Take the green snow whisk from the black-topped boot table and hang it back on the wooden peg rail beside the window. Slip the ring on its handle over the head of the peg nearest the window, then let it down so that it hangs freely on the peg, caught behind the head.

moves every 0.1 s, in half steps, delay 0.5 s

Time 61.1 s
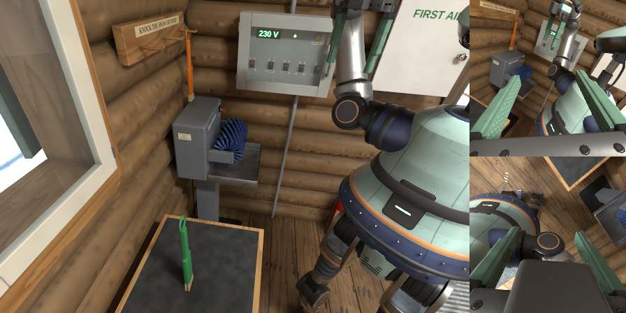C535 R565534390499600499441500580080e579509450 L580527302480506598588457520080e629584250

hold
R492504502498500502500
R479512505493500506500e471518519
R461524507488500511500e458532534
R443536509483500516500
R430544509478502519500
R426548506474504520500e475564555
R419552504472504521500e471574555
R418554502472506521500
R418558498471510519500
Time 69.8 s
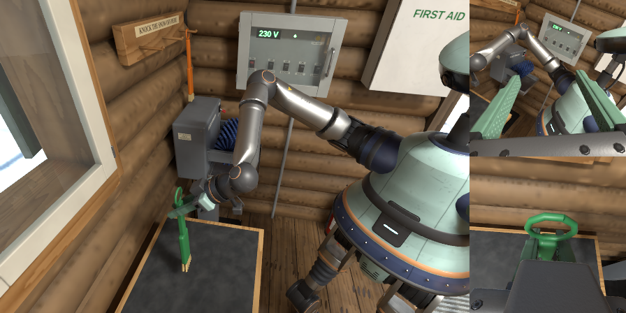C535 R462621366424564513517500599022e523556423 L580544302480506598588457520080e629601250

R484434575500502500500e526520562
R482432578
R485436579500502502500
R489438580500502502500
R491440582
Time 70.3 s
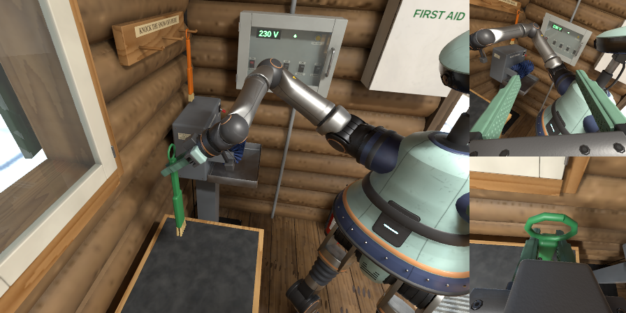C535 R457604384424564513517500599022e530554439 L580544302480506598588457520080e629601250

R494440583
R498442584
R502444585502504502500
R505446587e509532521
R508448590
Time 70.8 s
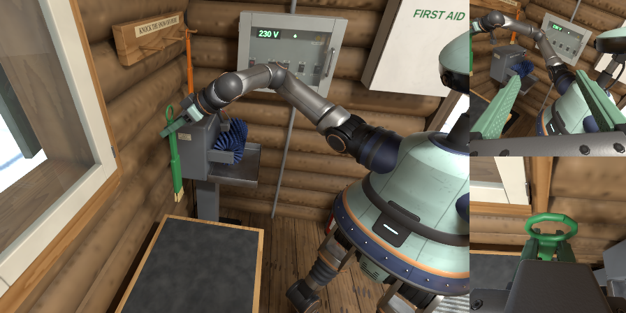C535 R453584408424564514518500598022e538562457 L580544302480506598588457520080e629601250

R510454592
R512454590
R507456589500502500500
R501460586
R487468572
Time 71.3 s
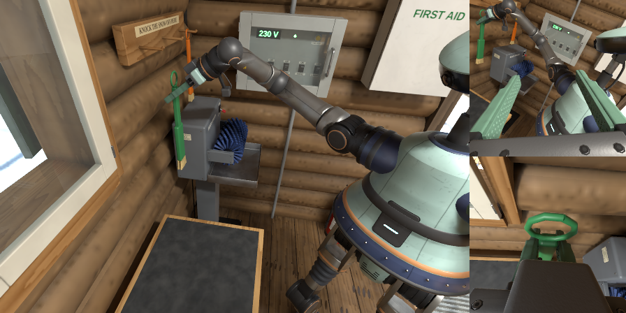C535 R454571430424563516520500598022e542569464 L580544302480506598588457520080e629601250

R477476554
R474484532
R479494515
R487498505
hold
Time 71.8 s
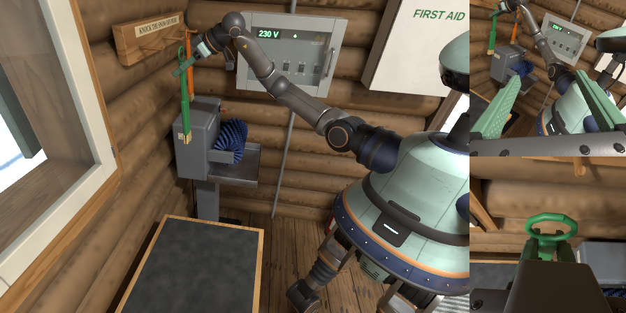C535 R455559455425564515520500598022e544573467 L580544302480506598588457521080e629601250

hold
hold
R492502502
R480506504
R469508507
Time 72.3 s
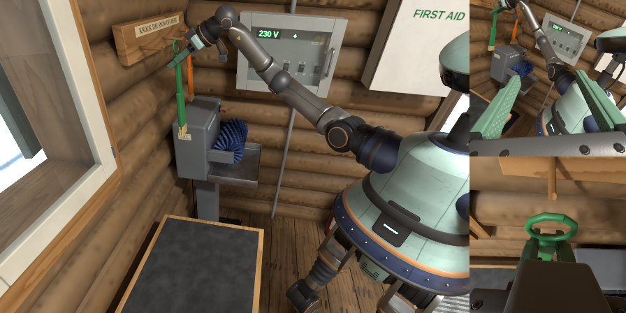C535 R450557460424563516520500598022e544569466 L580544302480506598588457520080e629601250

R463508508500500502500
R461506509
R461504507
R464502506
R468502505
R476502503
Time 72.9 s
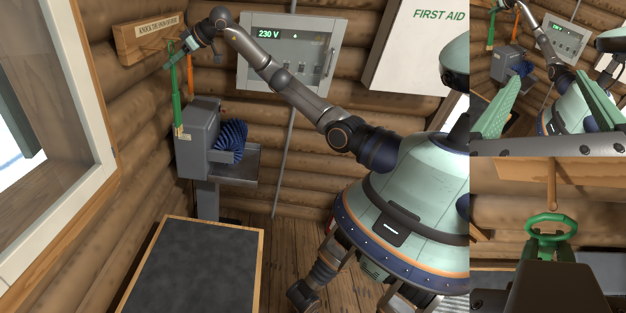C535 R444559461424563516520500598022e543566464 L580544302480506598588457521080e629601250

R482504504
R488508503
R490512502
R494514501
R498514500
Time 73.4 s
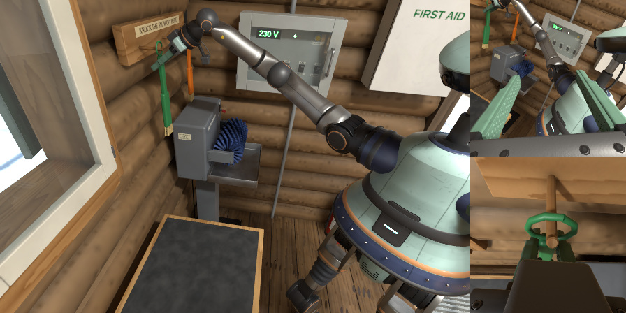C535 R435560463424563516520500598022e541561460 L580544302480506598588457521080e629601250

hold
R500502500
hold
hold
R500500500500500498527
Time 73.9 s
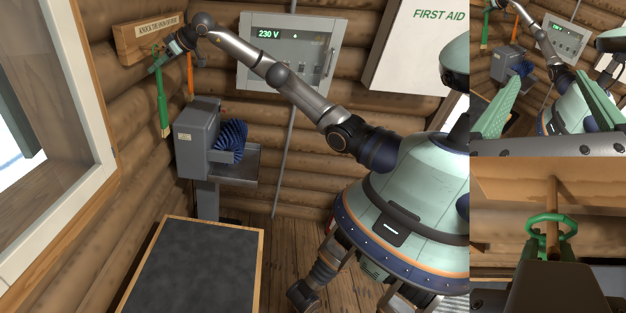C535 R432563463424563516520500598022e540561459 L580544302480506598588457521080e629601250

hold
hold
hold
hold
hold
R502500500500500502532
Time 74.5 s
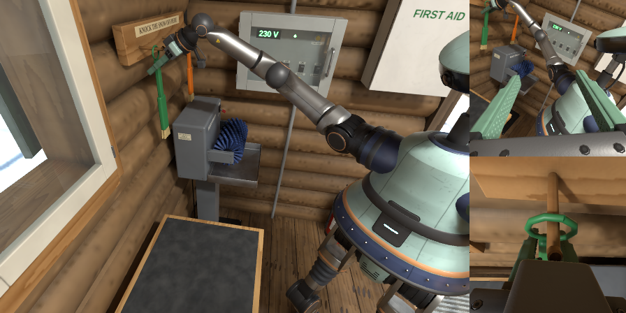C535 R432563463424563516520500598036e540561458 L580544302480506598588457520080e629601250

R512496497
R524490497
R540482495e511518520
R553476490e511524522
R569470489
R581464486
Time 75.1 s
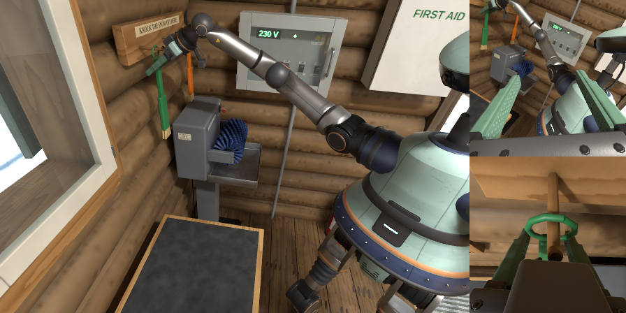C535 R433563463424563516520500598055e540562460 L580544302480506598588457520080e629601250

R577464487
R567470489
R547480492
R530488495
R514494499
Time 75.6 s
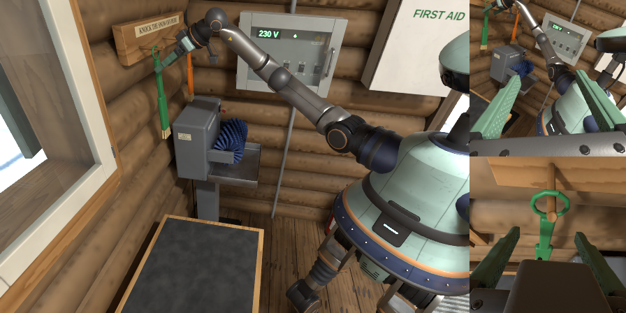C535 R447557461424562516520500598080e544568466 L580544302480506598588457520080e629601250

R504498499
hold
hold
hold
hold
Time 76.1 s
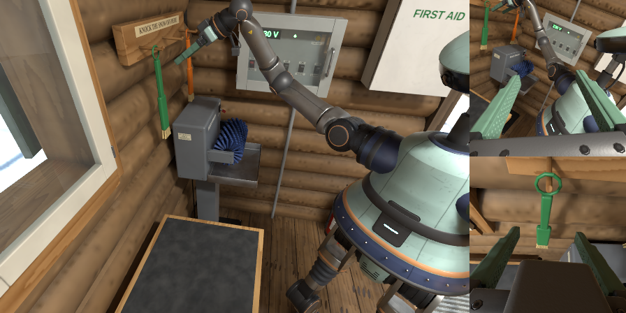C535 R461551459424562516520500598080e546570468 L580544302480506598588457520080e629601250

hold
hold
hold
hold
hold
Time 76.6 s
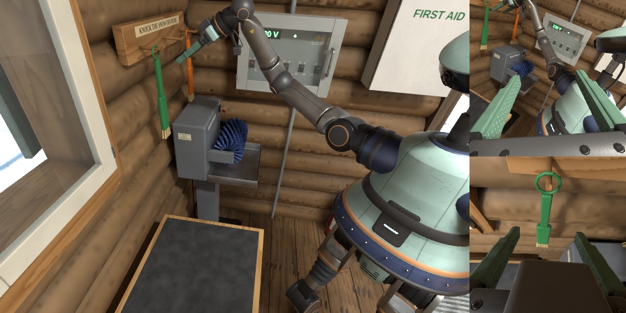C535 R461550459424563516520500598080e546570468 L580544302480506598588457520080e629601250

hold
hold
hold
hold
hold
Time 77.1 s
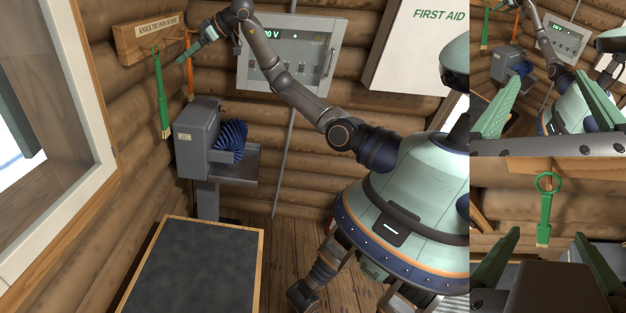C535 R461551459424563516520500598080e546570468 L580544302480506598588457520080e629601250

done
